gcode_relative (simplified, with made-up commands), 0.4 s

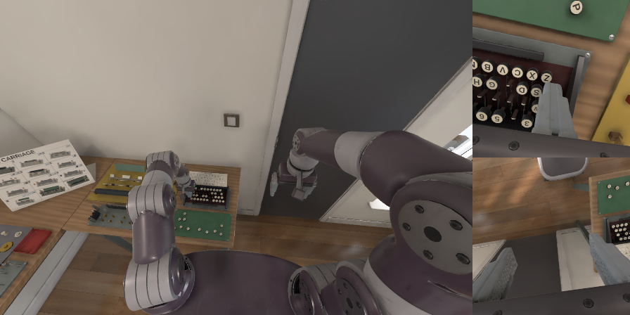R 322 -139 442, 0 0 -100, 0 100 0, 94. L 495 324 52, 0 -1 -100, -1 100 -1, 0. Base. Camera 22 8 928, 67 6 -74, 9 -100 0

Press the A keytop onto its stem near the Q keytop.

T2 G91 G1 X-0.5 Y0.4 Z-10.7
